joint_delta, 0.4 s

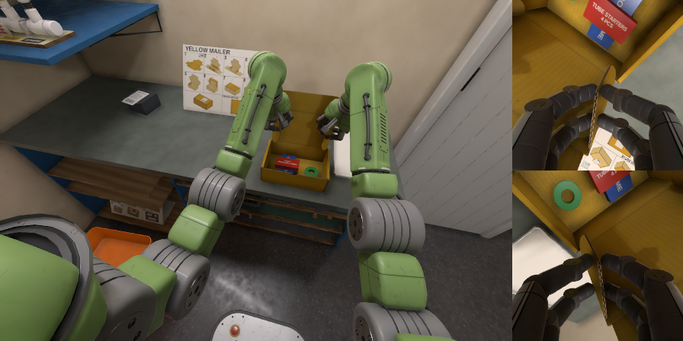R joints -9 29 66 25 41 -115 -11, 711 -85 996, 42 11 -90, 45 84 31, 6, tips 18 -11 147, 18 11 146, -18 11 146, -18 -11 147. L joints -9 30 55 40 45 -124 -5, 708 89 996, 43 -10 -90, -47 83 -32, 0, tips 18 10 145, 18 -7 144, -18 -9 145, -18 6 144. Torso joints 614. Base. Head 14 50. Camera 110 18 1457, 62 15 -77, 24 -97 0

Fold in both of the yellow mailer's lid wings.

R516470505542523492337512t500492500i500508501m500508501r500492500 L516479497539524491341499t500500500i500499500m500500500r500501500 B500500500 E499500
